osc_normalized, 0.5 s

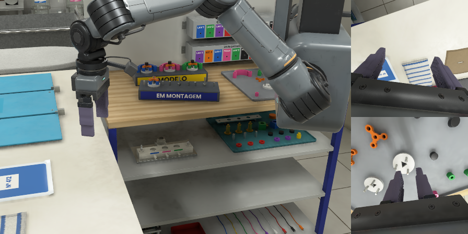R -29 -768 69, 0 0 -100, -99 -16 0, 28. L 529 414 306, 0 0 -100, 0 100 0, 94. Base. Camera 190 1344 770, 14 -90 -42, -99 -17 2

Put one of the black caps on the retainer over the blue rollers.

[-0.325, -0.141, -0.052, -0.003, 0.009, -0.044, 0.41, 0.000, 0.000, 0.000, 0.000, 0.000, 0.000, -1.00, 0.000, 0.000, 0.000]
